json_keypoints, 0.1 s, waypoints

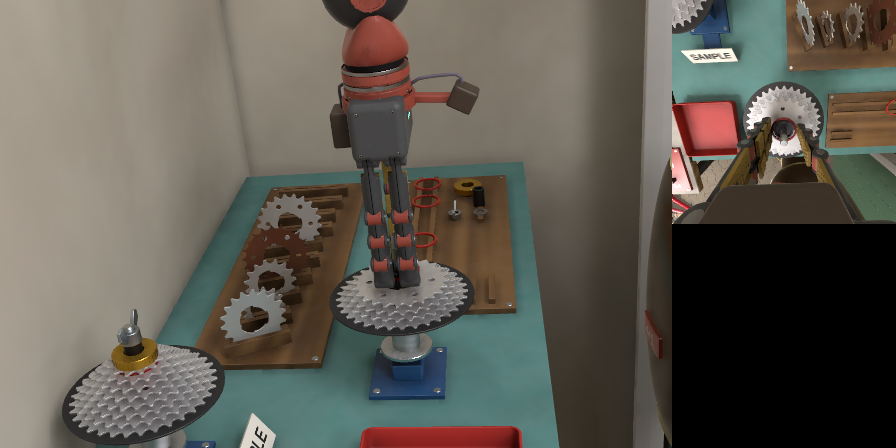R 471 41 140, -2 0 -100, -9 -100 0, 40. Base. Camera 445 867 577, 9 -90 -43, -99 -4 -12
{"arm": {"points": [472.7, 41.0, 260.4, 473.3, 70.7, 140.3, 467.9, 10.7, 140.6]}, "base": [0.0, 0.0, 0.000]}

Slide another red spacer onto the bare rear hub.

{"arm": {"points": [470.5, 41.2, 254.7, 471.9, 67.2, 134.5, 467.0, 13.9, 134.9]}, "base": [0.0, 0.3, 0.001]}
